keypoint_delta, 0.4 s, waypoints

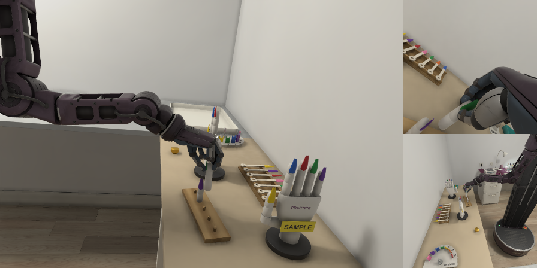R 53 296 632, 36 93 2, 93 -36 5, 10, tips 13 29 104, 20 50 105, 5 52 105, -8 34 48, -18 35 43. Base. Camera 424, 4 33 94, 99 -12 0

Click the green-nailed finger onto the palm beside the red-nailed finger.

R511439564504498507485506510t501509498i500497499m500495498r499501499l500499500 B500500500
